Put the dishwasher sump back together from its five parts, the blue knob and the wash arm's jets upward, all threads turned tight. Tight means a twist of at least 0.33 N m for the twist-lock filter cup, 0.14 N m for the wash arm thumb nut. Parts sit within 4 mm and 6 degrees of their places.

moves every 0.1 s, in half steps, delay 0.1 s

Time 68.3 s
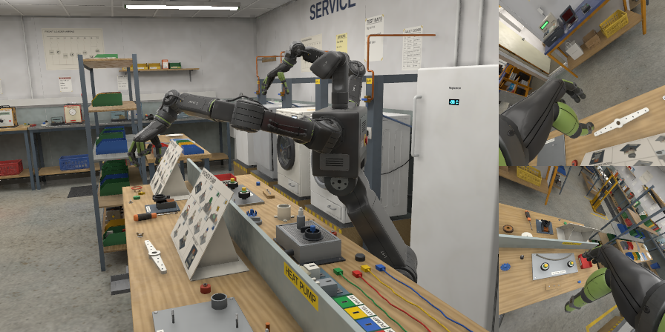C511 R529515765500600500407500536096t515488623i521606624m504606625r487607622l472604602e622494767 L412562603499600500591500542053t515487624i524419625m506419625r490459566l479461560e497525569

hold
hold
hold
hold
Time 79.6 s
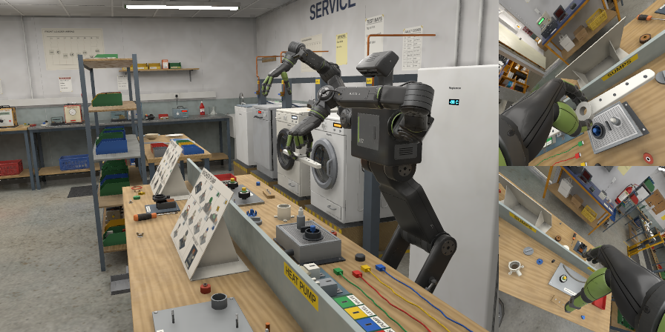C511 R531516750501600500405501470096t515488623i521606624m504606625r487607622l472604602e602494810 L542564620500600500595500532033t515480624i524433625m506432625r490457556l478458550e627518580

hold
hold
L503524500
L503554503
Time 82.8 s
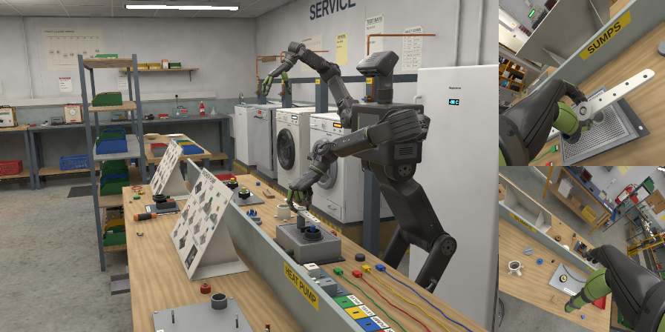C511 R531516750501600500405501470096t515488623i521606624m504606625r487607622l472604602e602494810 L541612621500600499595501532033t515480624i524432626m507432626r490457556l478458550e618537579

L503514500
L501510498
hold
hold
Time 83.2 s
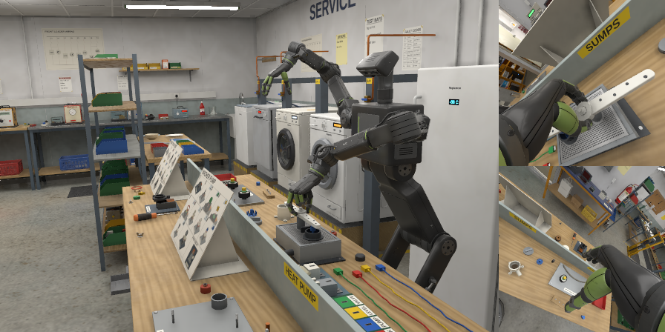C511 R531516750501600500405501470096t515488623i521606624m504606625r487607622l472604602e602494810 L541615621499600499595501531033t515480624i524432625m507432626r490457556l478458550e617539579

L503502500
hold
Lt502483496i499508498m499508497
Lt500494499i500503499m500503499
L503502500500498500500t500501500i500499500m500499500
Lt500503500i500497500m501497500
L503502500500500500500t500505500i500495500m500495500
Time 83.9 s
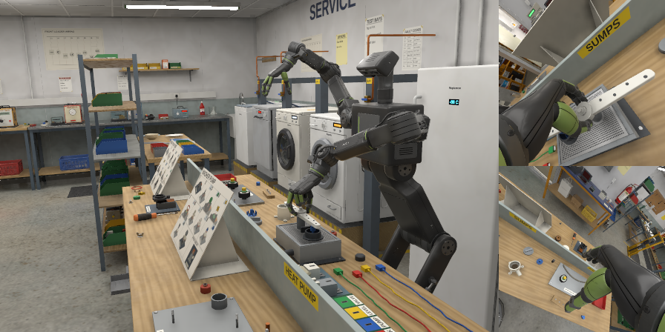C511 R531516750501600500405501470096t515488623i521606624m504606625r487607622l472604602e602494810 L541615621499600499595501532035t515482624i524432625m506431626r490457556l478458550e617539579

Lt500508500i500488500m500488500r500502504l500502504
Lt500505500i500490500m500490500r500501503l500501503
Lt501500500i500494500m500494500r500502507l501502506
Lt500498500r500501503l501501502
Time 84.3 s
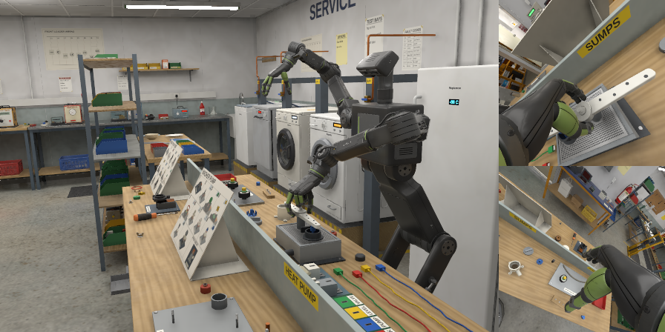C511 R531516750501600500405501470096t515488623i521606624m504606625r487607622l472604602e602494810 L541616621499600499595501532052t515488624i524422625m507421626r490458558l478460553e617539579

L503492500t500496500m500501500r500502507l501501506
L503470500t500492500i500503500m500504499r500501504l501500503
L504446498500498500500t500499500i500501500m500501500l500500503
L520430485500482500500t501492499i499505499m500505499e521464497
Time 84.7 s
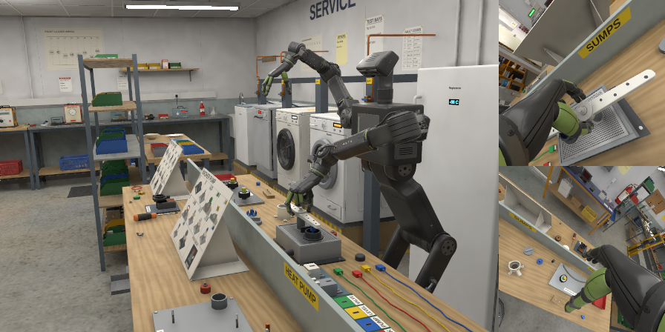C511 R531516750501600500405501470096t515488623i521606624m504606625r487607622l472604602e602494810 L541613621499600499595501532049t515484624i524421625m507421625r490460565l479461559e618538579

L544432469500464500500t500502500i500501500m500501500
L570456447500454500500t500501500
L591484428500452500500
L601498420501452498500e589512475
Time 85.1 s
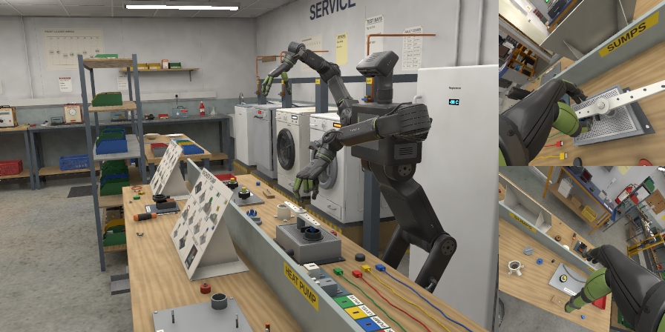C511 R531516750501600500405501470096t515488623i521606624m504606625r487607622l472604602e602494810 L549601614499600498586501552044t515482624i524423625m507423625r490460566l478461559e626533576

L602504421501450498500
L601516422500446500500
L595532426500442500500
L585558435500438497500
